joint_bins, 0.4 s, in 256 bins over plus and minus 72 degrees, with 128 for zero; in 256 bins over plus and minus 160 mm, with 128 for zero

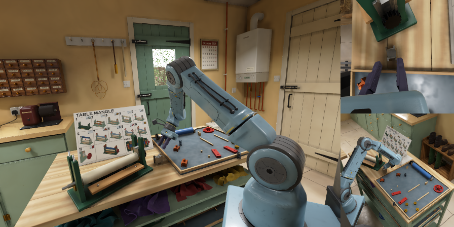R joints 19 48 -32 99 43 86 11, 538 -239 950, 34 54 -77, 84 -54 -1, 35. Torso joints 551. Base. Camera 144 460 1291, 41 -89 -21, -91 -41 -6

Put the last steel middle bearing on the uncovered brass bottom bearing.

128 129 128 129 131 126 127 123 128 128 128 128
